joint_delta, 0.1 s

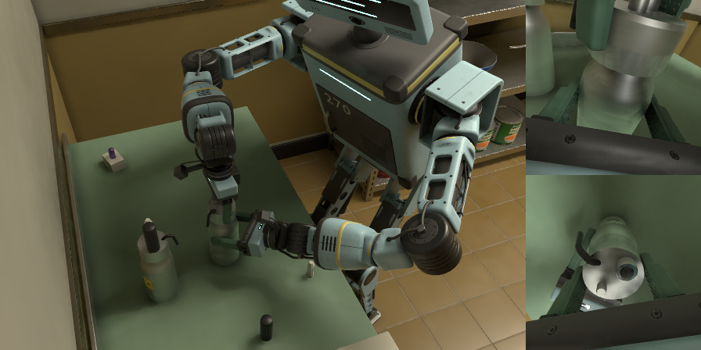R joints 111 9 -84 76 86 -96 -96, 535 -8 182, 0 -1 -100, -29 -96 1, 66. L joints 101 34 -115 103 119 22 139, 536 -9 105, 50 -84 -21, -86 -51 0, 75. Torso joints 437. Base. Camera 988 685 1096, -46 -55 -70, -77 64 0

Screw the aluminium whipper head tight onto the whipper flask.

R496501507502494499750486 L500498496499506498499488 B500500500
